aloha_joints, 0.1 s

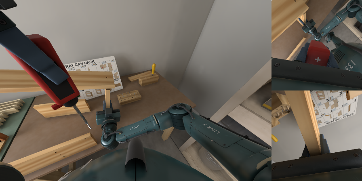R joints 60 -6 -109 91 -31 -89 -65, 453 163 168, 96 29 -1, -28 94 19, 18. L joints 147 50 -85 122 -41 96 -138, 249 141 493, 20 -17 -96, -64 -77 0, 42. Torso joints 414. Base. Head 0 42. Camera 114 1 568, 74 0 -67, 0 -100 0
[2.561, 0.876, -1.479, 2.135, -0.720, 1.677, -2.408, 0.38, 1.051, -0.096, -1.909, 1.585, -0.534, -1.546, -1.138, 0.16, 0.414, 0.000, 0.000, 0.000, -0.001, 0.735]

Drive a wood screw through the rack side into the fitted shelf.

[2.564, 0.875, -1.477, 2.134, -0.718, 1.678, -2.406, 0.29, 1.068, -0.111, -1.945, 1.565, -0.525, -1.558, -1.227, 0.00, 0.414, 0.000, 0.000, 0.000, -0.001, 0.735]
